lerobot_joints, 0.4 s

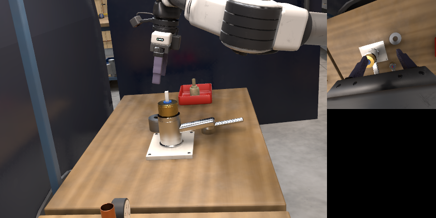R joints -32 100 80 96 -90 -94 116, 783 -146 188, 21 1 -98, -1 -100 -1, 82. Torso joints 658. Base. Camera 598 829 431, 17 -93 -33, -98 -15 -10
{"j1.pos": -32.5, "j2.pos": 99.8, "j3.pos": 80.1, "j4.pos": 96.3, "j5.pos": -89.6, "j6.pos": -93.9, "j7.pos": 116.1, "grip.pos": 74, "t1.pos": 657.7, "forward.pos": 0.0, "left.pos": 0.0, "turn_left.pos": 0.0}

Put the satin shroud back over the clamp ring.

{"j1.pos": -26.3, "j2.pos": 98.3, "j3.pos": 89.4, "j4.pos": 101.7, "j5.pos": -68.8, "j6.pos": -82.6, "j7.pos": 100.2, "grip.pos": 74, "t1.pos": 655.3, "forward.pos": -0.1, "left.pos": 0.1, "turn_left.pos": 0.0}
